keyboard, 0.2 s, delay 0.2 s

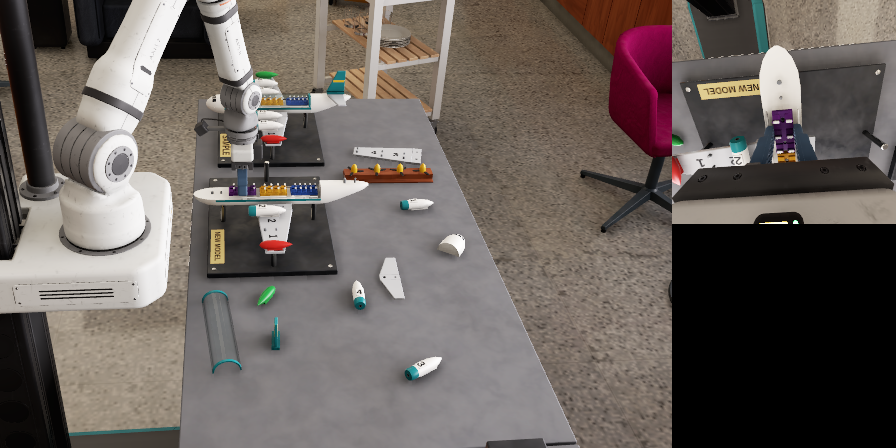R -164 965 1588, 0 100 0, -11 0 99, 27. Base. Camera 1073, 3 55 83, 100 -5 0

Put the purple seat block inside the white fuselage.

> f8 x27
